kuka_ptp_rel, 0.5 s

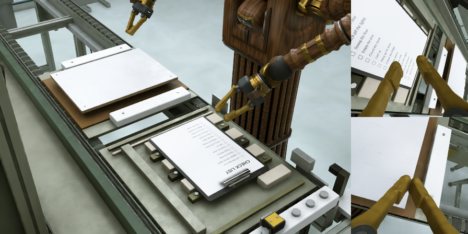R joints 151 35 -19 131 -24 25 -19, 439 -385 1065, 66 6 -75, 7 -100 -1, 0. L joints 137 56 13 126 7 19 0, 487 273 1062, 66 -34 -67, 49 -47 73, 26. Torso joints 520. Camera 1177 1018 1784, -46 -66 -59, -82 57 0

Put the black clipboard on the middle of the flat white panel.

R: PTP_REL {A1 -9.11, A2 14.72, A3 0.97, A4 -6.94, A5 -11.89, A6 9.21, A7 -3.68}
L: PTP_REL {A1 -35.15, A2 7.82, A3 27.23, A4 -5.50, A5 -24.94, A6 13.60, A7 20.13}
